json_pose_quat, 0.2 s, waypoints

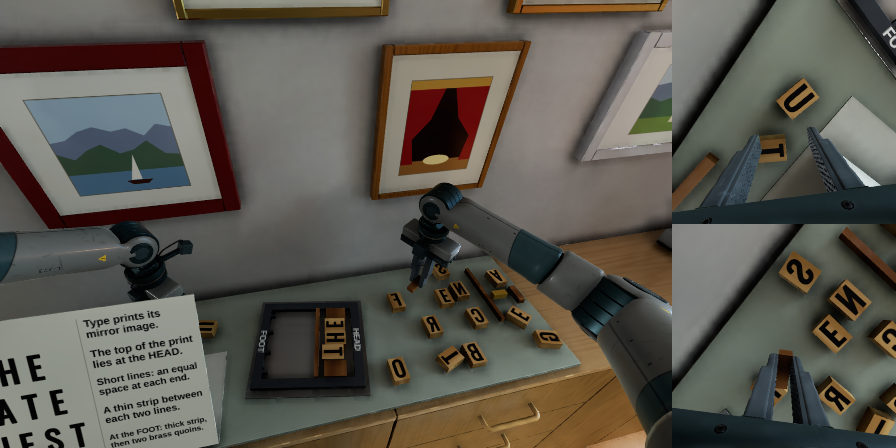R 676 -351 85, 7 -1 -100, -84 -53 -5, 17. L 663 258 73, 0 0 -100, -70 -71 0, 62. Base. Camera 166 -18 720, 77 -16 -62, -20 -98 0
{"right": {"position": [0.676, -0.351, 0.085], "rotation": [0.012, -0.875, 0.483, -0.031], "gripper": 0.017}, "left": {"position": [0.663, 0.258, 0.073], "rotation": [0.002, 0.926, -0.378, 0.000], "gripper": 0.062}, "base": [0.000, 0.000, 0.000]}

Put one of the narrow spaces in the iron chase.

{"right": {"position": [0.664, -0.294, 0.084], "rotation": [-0.001, -0.953, 0.302, -0.029], "gripper": 0.009}, "left": {"position": [0.664, 0.294, 0.060], "rotation": [-0.001, 0.914, -0.405, -0.001], "gripper": 0.065}}
